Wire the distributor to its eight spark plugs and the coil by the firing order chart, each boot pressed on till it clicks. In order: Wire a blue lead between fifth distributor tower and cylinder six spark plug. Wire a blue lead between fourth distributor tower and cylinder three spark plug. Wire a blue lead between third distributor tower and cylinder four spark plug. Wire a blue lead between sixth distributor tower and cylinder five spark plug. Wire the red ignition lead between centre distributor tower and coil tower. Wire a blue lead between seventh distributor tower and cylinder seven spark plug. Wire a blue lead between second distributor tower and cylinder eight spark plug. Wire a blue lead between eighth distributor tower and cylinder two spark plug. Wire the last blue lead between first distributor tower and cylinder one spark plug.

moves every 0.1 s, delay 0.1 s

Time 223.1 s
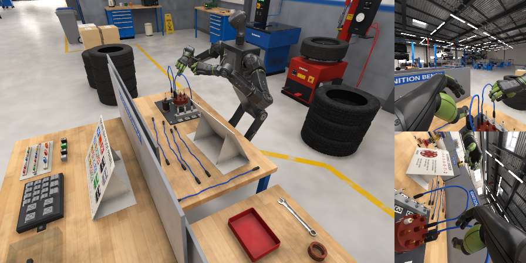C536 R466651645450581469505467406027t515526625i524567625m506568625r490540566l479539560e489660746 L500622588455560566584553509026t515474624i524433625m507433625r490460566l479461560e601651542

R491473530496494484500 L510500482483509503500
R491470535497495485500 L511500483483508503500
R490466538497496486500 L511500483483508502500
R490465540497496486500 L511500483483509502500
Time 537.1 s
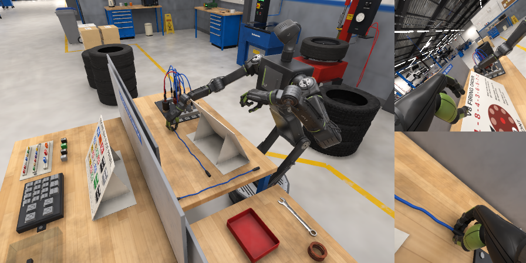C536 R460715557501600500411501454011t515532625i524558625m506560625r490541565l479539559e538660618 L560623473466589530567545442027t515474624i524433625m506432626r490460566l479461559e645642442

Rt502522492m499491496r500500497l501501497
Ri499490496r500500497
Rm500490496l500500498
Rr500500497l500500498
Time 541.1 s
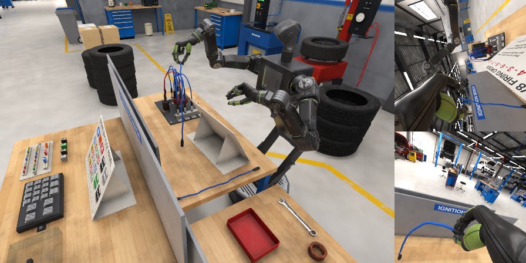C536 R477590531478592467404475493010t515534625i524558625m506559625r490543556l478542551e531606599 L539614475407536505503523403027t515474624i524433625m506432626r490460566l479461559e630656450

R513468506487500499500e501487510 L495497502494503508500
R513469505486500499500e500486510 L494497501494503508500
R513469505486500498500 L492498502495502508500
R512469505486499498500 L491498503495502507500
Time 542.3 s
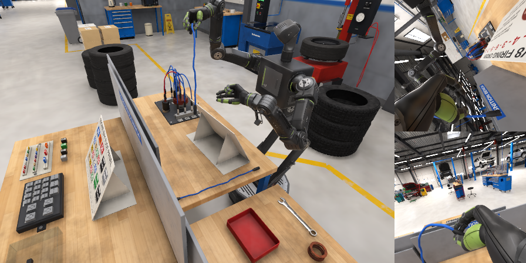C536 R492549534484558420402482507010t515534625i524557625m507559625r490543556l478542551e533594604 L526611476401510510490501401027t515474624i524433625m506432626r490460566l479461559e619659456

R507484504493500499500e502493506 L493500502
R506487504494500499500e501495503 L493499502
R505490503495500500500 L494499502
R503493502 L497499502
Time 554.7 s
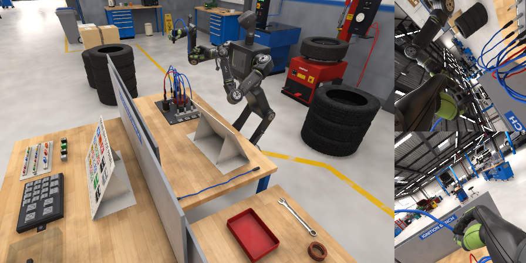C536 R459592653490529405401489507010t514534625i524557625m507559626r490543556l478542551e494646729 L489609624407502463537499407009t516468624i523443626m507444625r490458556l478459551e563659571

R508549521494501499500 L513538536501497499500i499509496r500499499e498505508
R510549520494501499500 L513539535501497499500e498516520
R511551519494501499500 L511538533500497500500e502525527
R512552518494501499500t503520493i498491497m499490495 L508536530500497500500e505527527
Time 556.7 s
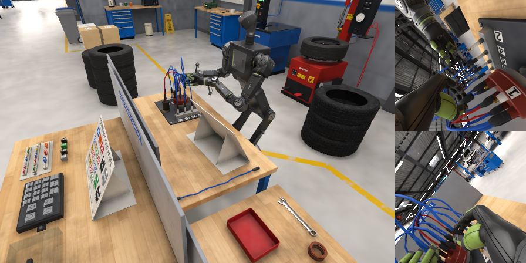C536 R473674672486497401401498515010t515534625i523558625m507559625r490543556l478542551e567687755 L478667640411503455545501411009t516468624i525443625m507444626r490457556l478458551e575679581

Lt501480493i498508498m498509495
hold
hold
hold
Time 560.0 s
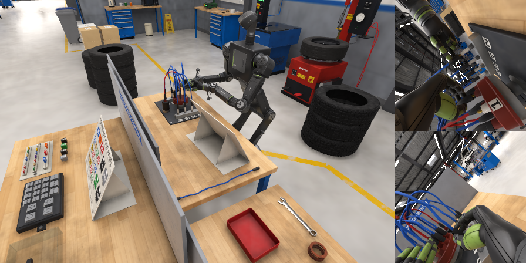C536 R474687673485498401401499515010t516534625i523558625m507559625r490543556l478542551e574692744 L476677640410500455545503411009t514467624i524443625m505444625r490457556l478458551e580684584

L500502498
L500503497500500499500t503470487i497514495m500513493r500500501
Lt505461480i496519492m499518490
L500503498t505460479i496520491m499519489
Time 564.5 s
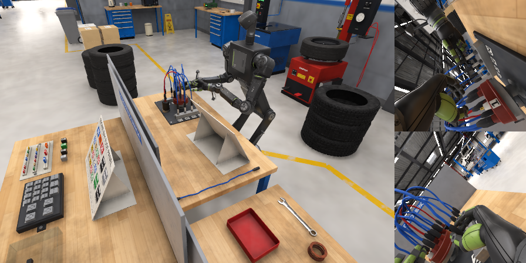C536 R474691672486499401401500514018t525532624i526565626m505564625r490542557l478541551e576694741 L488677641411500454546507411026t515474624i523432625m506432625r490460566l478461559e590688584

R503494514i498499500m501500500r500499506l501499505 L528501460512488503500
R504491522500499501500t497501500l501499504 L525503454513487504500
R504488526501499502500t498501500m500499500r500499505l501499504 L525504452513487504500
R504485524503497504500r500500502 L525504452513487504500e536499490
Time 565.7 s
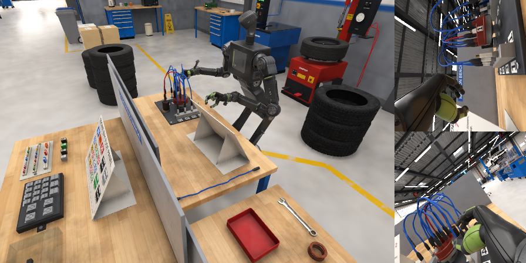C536 R476673685505519402405471489026t515526624i524567625m506568625r490541566l479539559e567687755 L523682583445526421576555466026t515474624i523432625m506432625r490460566l478461559e633685572

R499476493510491514500e474488512 L525503452513486503500
R500477493510490514500e473488511 L525503453513486503500
R500477493509490513500 L524503456513486503500
R500476494509491513500 L523503457513486503500
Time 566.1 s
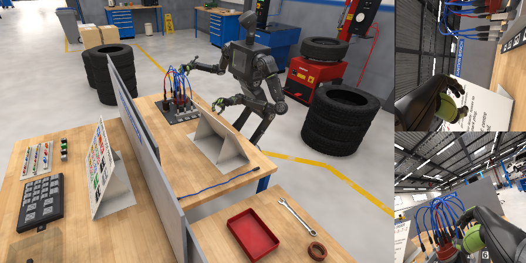C536 R476664682514534407415456471026t515526624i524567625m506568625r490541566l479539559e555682760 L534684563459540418577563492026t515474624i523432625m506432625r490460566l478461559e642678567

R500476494510491513500 L521503459514486503500
R500477493510491513500 L520502461514486502500e509485489
R500477493509491513500 L520502462514486502500
R500476493509490513500 L519502461513486502500
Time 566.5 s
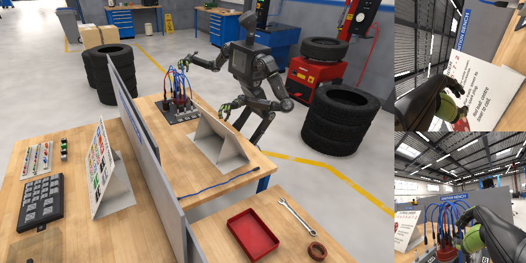C536 R476655680518550415430446453026t515526624i524567625m506568625r490541566l479539559e543676764 L544685545473555421573565521026t515474624i523432625m506432625r490460566l478461559e648672563

R501477493510490513500 L519502461513487502500
R501476493510491513500 L520501461514487502500
R501476494509491513500 L521502460514486502500e506482489
R502477494509490513500 L520502461514486502500e505482489
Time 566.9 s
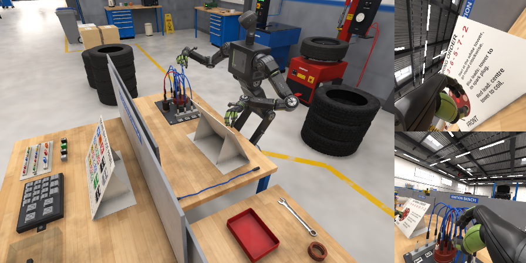C536 R476646678519565426449442436026t515526624i524567625m506568625r490541566l479539559e531667765 L553687529485570430564561547026t515474624i523432625m506432625r490460566l478461559e652665559

R502477493509490514500 L520502461513486502500e505484491
R502477493509491514500 L519502461513486503500e504486493
R502477493509491513500 L519502460514487503500
R502477493510491513500 L519502460514487502500
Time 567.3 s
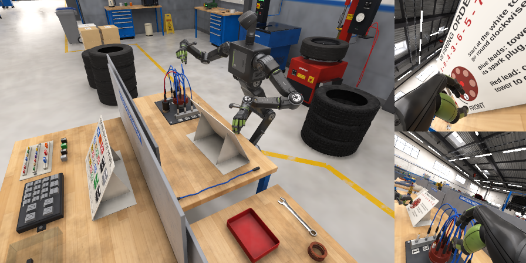C536 R476637676514578439472444422026t515526624i524567625m506568625r490541566l479539559e519656764 L561689512495583444550551570026t515474624i523432625m506432625r490460566l478461559e654658555

R502477493509491513500 L519502460513486502500
R502479495508492512500 L518502460513486502500
R502482496507493510500 L519502459514487502500e494492492
R501488497505495507500 L519502460513487503500e491491490
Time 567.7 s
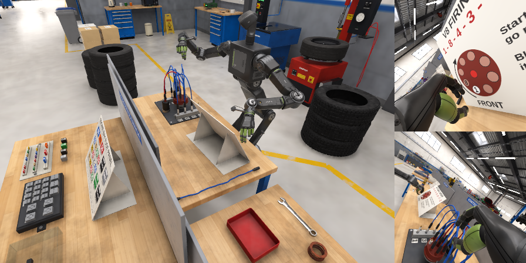C536 R476628673506587451493452413026t515526624i524567625m506568625r490541566l479539559e509647759 L570691496502592462532536588026t515474624i523432625m506432625r490460566l478461559e653655552

R502492498503497504500 L518502460513487503500
R502496500501498502500 L516503460513487502500
R501498501 L514504460512487502500
L511509466510489502500
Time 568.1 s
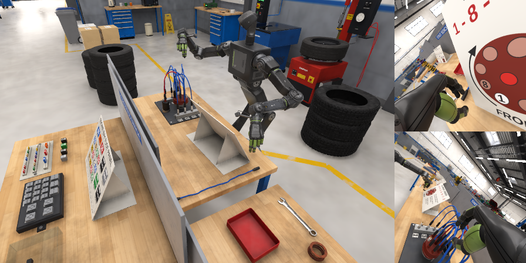C536 R476625672502590456501456410026t515526624i524567625m506568625r490541566l479539559e505643756 L576692481503598480516520597026t515474624i523432625m506432625r490460566l478461559e647652548

L507515473508492501500
L503520482505495500500
L500521490503497500500
L500517496
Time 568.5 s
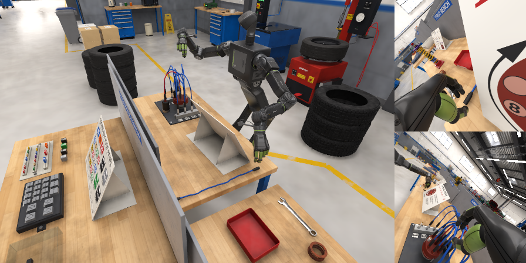C536 R475625672502590456501456410026t515526624i524567625m506568625r490541566l479539559e505644756 L580699466502600496501504600026t515474624i523432625m506432625r490460566l478461559e637655545

L501511499
L501505501
L501501501
hold
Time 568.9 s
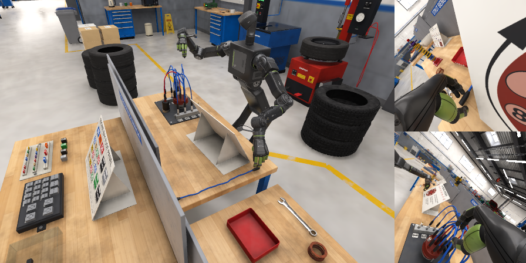C536 R476625672502590456501456410026t515526624i524567625m506568625r490541566l479539559e505644756 L580705465502600497499503600026t515474624i523432625m506432625r490460566l478461559e634657546

hold
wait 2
R500499502 L501498502
R500499503 L501498503
hold
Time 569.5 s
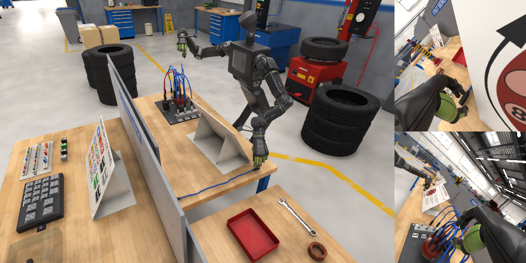C536 R475625672502590456501456410026t515526624i524567625m506568625r490541566l479539559e505644756 L580705465502600497500503600026t515474624i523432625m506432625r490460566l478461559e634657546

hold
L500498501
hold
L501499499500500501500t500503500i500497500m500497500
L501501494501500501500
L501503489502501502500
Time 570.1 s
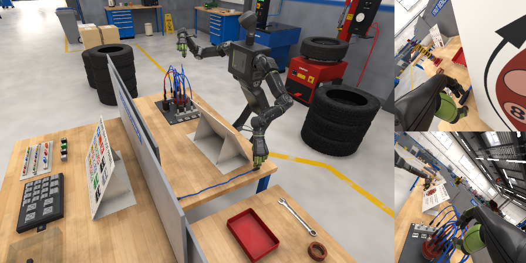C536 R475625673502590456501456410026t515526624i524567625m506568625r490541566l479539559e505644756 L580705465502600497499503600028t515474624i523432625m506432625r490460566l478461559e634657546

L501505488502501502500
L501508490502501501500
L501509495
L501508499
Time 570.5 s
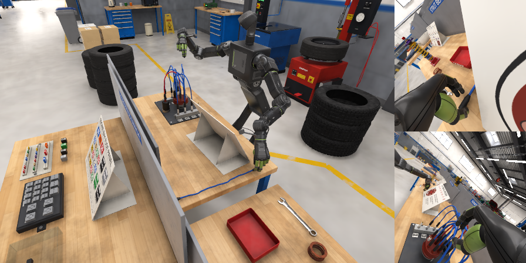C536 R475625673502590456501456410026t515526624i524567625m506568625r490541566l479539559e505644756 L580707461500600500500500600032t515477624i524429625m506429625r490460566l478461559e629657545

L501507501
L501504501
L501501501
hold
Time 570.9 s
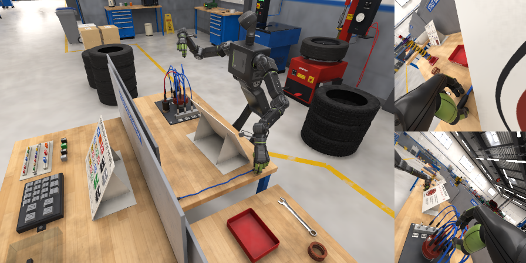C536 R475625673502590456501456410026t515526624i524567625m506568625r490541566l479539559e505644756 L581711460500600500501500600032t515477624i524429625m506429625r490460566l478461559e628658546

hold
Lt500496500i500503500m500504500
Lt500495500i500504500m500505500
Lt500495500i500504500m500505500
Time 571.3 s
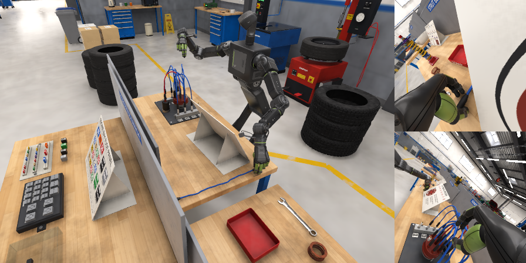C536 R475625673502590456501456410026t515526624i524567625m506568625r490541566l479539559e505643756 L581711460500600500501500600028t515475624i524431625m506432625r490460566l478461559e628659546

Lt500496500i500504500m500505500
Lt500496500i500504500m500505500
Lt500496500i500504500m500505500
Lt500496500i500505500m500505500
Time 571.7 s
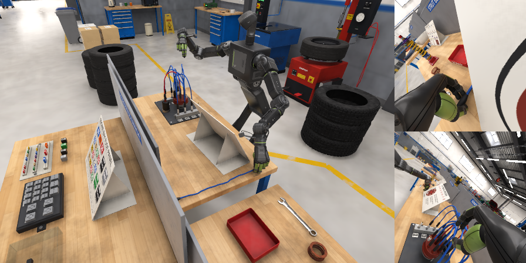C536 R475625673502590456501456410026t515526624i524567625m506568625r490541566l479539559e505644756 L581711460500600500501500600018t515470624i524436625m506438625r490460566l478461559e628659546

Lt500501500i500499500m500505500
Li500499500m500505500
Lt500497499i500502499m500501499
Lt500491498i500505499m500501499r500500499
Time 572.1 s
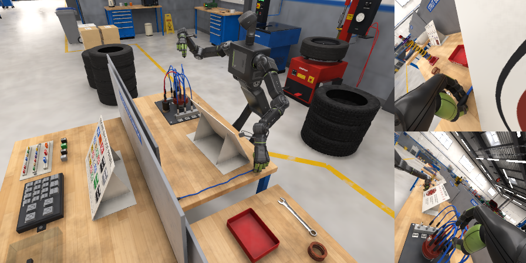C536 R475625673502590456501456410026t515526624i524567625m506568625r490541566l479539559e505644756 L581711460500600500501500600016t515470625i524436626m506443626r490460566l478461559e628659546

Lt501486497i499507499m500503498r500500497l501500497
Lt501485496i499507498m500506497
Lt502487496i499507498r500500497
Li499508498m500507497r500500497l501499498
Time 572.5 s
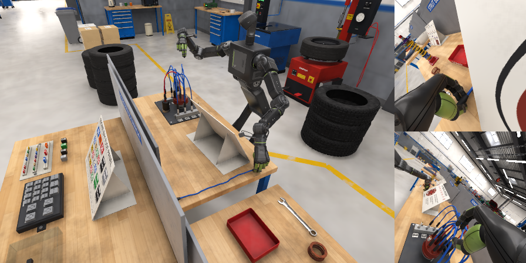C536 R475625673502590456501456410026t515526624i524567625m506568625r490541566l479539559e505644756 L581711460500600500501500600012t515467624i524438625m506442625r490460563l479461557e628659546

Ll501499498
Lr500500497l500500498
Ll500500498
L501498502r500499497l500500498
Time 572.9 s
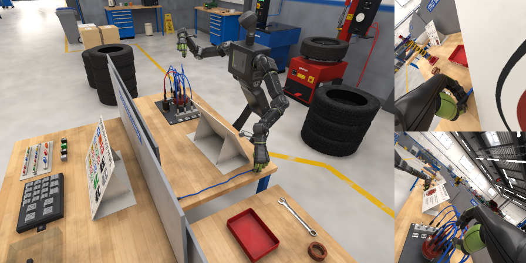C536 R475625673502590456501456410026t515526624i524567625m506568625r490541566l479539559e505644756 L581711460500600500501500600012t515467624i524438626m507442625r490460560l479460554e628659546

L503497503
L507496505r500499498l500499498
L512497507
L516498510
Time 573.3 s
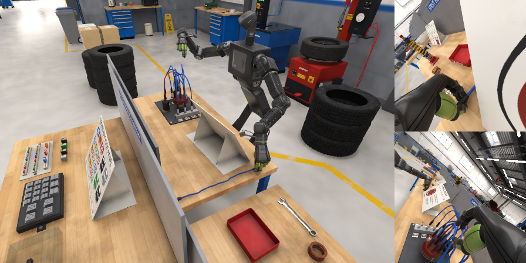C536 R475625673503590456501456410026t515526624i524567625m506568625r490541566l479539559e505644756 L582711461500600500501500600012t515467624i524439626m507442625r490459558l479460552e630658546

L519498511r499499499l500499499
L518499511
L515499510
L510500507e513494502
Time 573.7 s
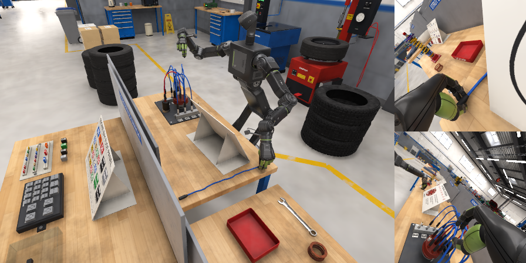C536 R475625673502590456501456410026t515526624i524567625m506568625r490541566l479539559e505644756 L589710465500600500501500600012t515467624i524439626m507442625r490458556l478458551e640657548

L506500504
L503500502501499500500
hold
L501499501500500500500
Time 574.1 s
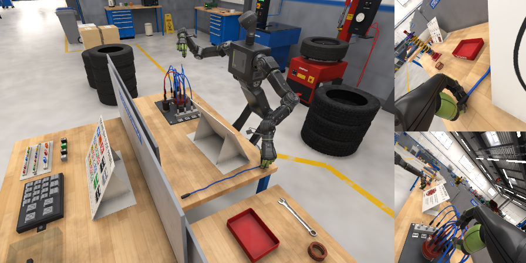C536 R475625673502590456501456410026t515526624i524567625m506568625r490541566l479539559e505643756 L592711466500600501500499600012t515467624i524439626m507442625r490458556l478458551e644655548

hold
Lt502489497i499506498m499505498r500499500
Lt501495499i499502499m500502499
Lt500501500i500499500m500499500r500501500
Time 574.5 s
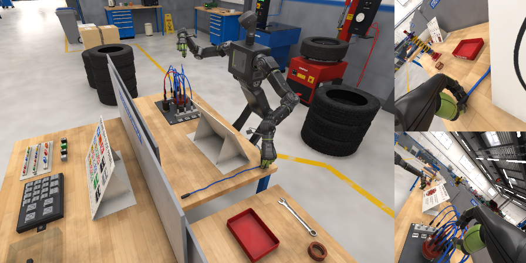C536 R475625673502590456501456410026t515526624i524567625m506568625r490541566l479539559e505643756 L592711467500600501501499600012t515468624i524439626m506442625r490457556l478458551e644655548

Lt500503500i500497500m500497500r500501500
Lt500504500i500496500m500495500
Lt500505500i500495500m500492500r500500503l500501503
Lt500502500i500498500m500494500r500501504
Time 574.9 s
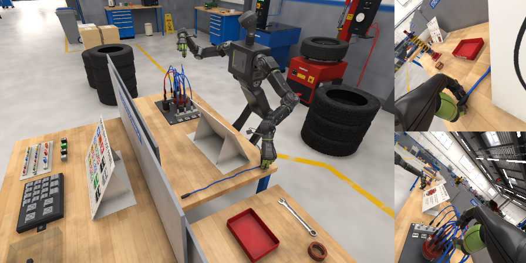C536 R475625673502590456501456410026t515526624i524567625m506568625r490541566l479539559e505643756 L592711467500600501500499600020t515471624i524435626m507438625r490458556l478458551e644655548

Lm500497500r500503504l501502506
Li499500500r500501506l500500503
L500498501500496500500l500500503
L499499501500491500500l500500502
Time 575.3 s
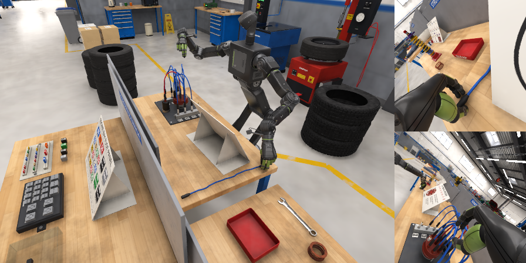C536 R475625673502590456501456410026t515526624i524567625m506568625r490541566l479539559e505643756 L592711467500600501500499600024t515473624i524433626m507433625r490460563l478460556e644655548

L498499501500486500500r500500502
L497499501500483500500
L497499501500482500500l501500501
L497499501500484500500
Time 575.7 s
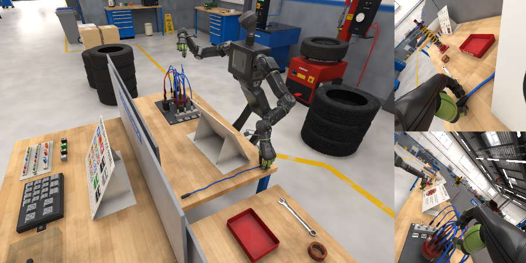C536 R475625673502590456501456410026t515526624i524567625m506568625r490541566l479539559e505643756 L591711466500600501482499598024t515473624i523433626m507433625r490460566l478460558e639658548

L498499501500489500500i501500500
L500499501500493500500l500501501
hold
hold
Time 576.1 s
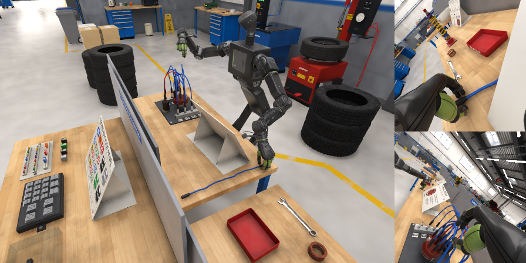C536 R475625673502590456501456410026t515526624i524567625m506568625r490541566l479539559e505643756 L590711466499600501464499593024t515473624i524434625m507433625r490460566l479461559e633660547

hold
L500499501
L501499501t500495500i499505500m500505500
L502499500500502500500
L503499500500503500500t500495500i500506500m500505500
Lt500495500i500506500m500505500
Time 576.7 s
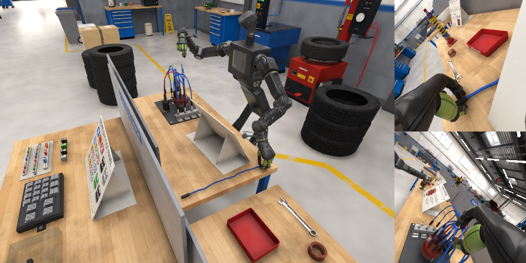C536 R475625673502590456501456410026t515526624i524567625m506568625r490541566l479539559e505643756 L590711466499600501465499594017t515469624i524437626m507437625r490460566l478461559e634660547

L502500501t500495500i500506500m500506500
Lt500501500i500506500m500500499
Lt500493497i499503498m499503498
Lt501484495i499505497m499506497r500499498l501500498
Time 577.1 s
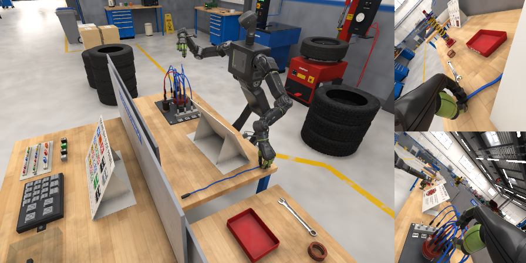C536 R475625673502590456501456410026t515526624i524567625m506568625r490541566l479539559e505643756 L591711466499600500466499594012t515468625i524442626m507440626r490460566l478461559e634659548

Lt502478492i498508496m499509496r500500497
Li498509497m500509496r500500497l501499497
L500500501r500500497
Lt502481493m499510496r500500497l501500498
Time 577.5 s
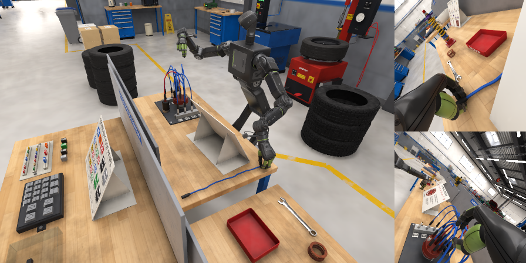C536 R475625673503590456501456410026t515526624i524567625m506568625r490541566l479539559e505643756 L591711466499600501466499594010t515466624i524442625m506440625r490460563l479461557e634660548

Lr500500497l500500498
hold
Li498510496r500499497l500500498
hold
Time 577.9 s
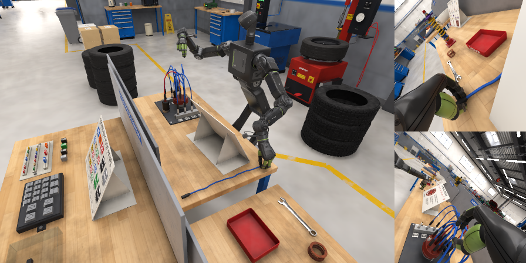C536 R475625673502590456501456410026t515526624i524567625m506568625r490541566l479539559e505643756 L591711466499600501466499594010t515466624i524442625m506441625r490460560l479460554e634660548

Lm500509496r500499498l500499498
R502498499500500502500 L501499501
R503497496499499504500 L501497501r500499498l500499498
R504496494498498504500 L501494501
R504495494498498505500 L501491501
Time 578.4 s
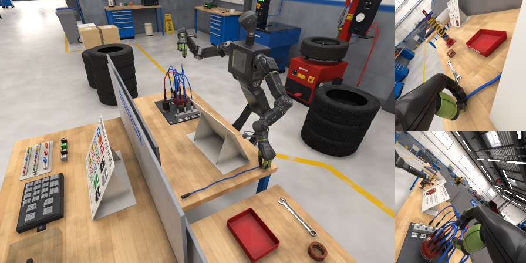C536 R475624672501590456502456410026t515526624i524567625m506568625r490541566l479539559e505644756 L591711466499600501466499594010t515466624i523442625m506441625r490459557l478459552e634660548

R504495494498498506500 L500489501t501481493r499498499l500499500
R504495494498498506500 L500488500
R504495493498498505500 L498481499
R505495492498498506500 L496470498499501500500
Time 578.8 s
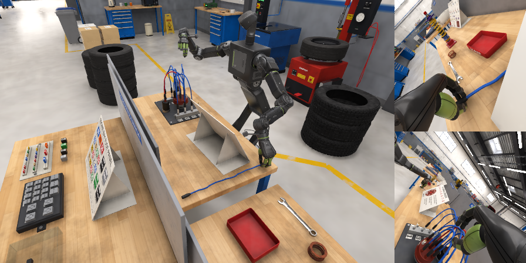C536 R477623669496588453508454412026t515526624i524567625m506568625r490541566l479539559e504644754 L591708466499600501466499594010t515466624i523442625m506441625r490457556l478458551e635658547

R505495491498498507500 L494460497
R505494491497497508500 L493453496499501500500
R506493491497497508500 L490448494500502500500
R506493490497497508500 L489446493500503500500e487479489
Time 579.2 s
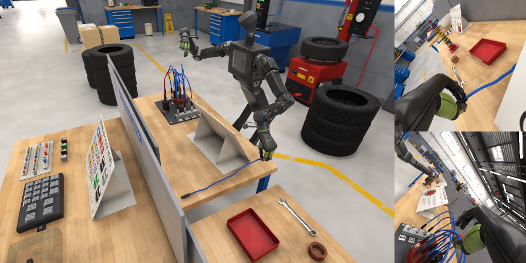C536 R478621664489586451516453413026t515526624i524567625m506568625r490541566l479539559e503645751 L589695465500600500467500594010t515466624i523442625m506441625r490457556l478458551e634653544

R505493490497497508500 L488445493499503501500
R505494490497497508500 L488445493
R506494490497497508500 L487444493499502500500
R506493490497497508500 L487444493499503500500
